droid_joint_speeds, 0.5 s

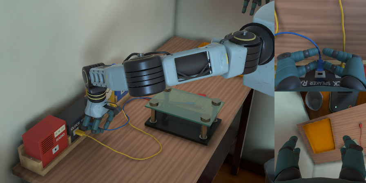R joints 122 89 -99 117 -79 110 120, 362 -392 1078, 0 0 -100, 0 100 0, 112, tips 19 -66 131, 19 66 131, -19 66 131, -19 -66 131. L joints 90 72 -115 91 -90 65 123, 447 424 816, -1 -1 -100, -25 97 -1, 8, tips 19 12 109, 19 -12 109, -19 -13 110, -19 13 110. Torso joints 688. Base. Camera -352 1058 1599, 60 -61 -52, -71 -70 1

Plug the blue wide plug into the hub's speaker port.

[0.00, 0.00, 0.00, 0.00, 0.00, 0.00, 0.00, 0.00, 0.000, 0.000, 0.000, 0.000, 0.000, 0.000, 0.000, 0.000, 0.000, 0.000, 0.000, 0.000, -0.01, -0.05, 0.01, -0.07, 0.03, 0.00, -0.04, 0.93, 0.000, 0.000, 0.000, 0.000, 0.000, 0.000, 0.000, 0.002, -0.002, 0.000, -0.002, 0.000, 0.000, 0.000, 0.000, 0.000]
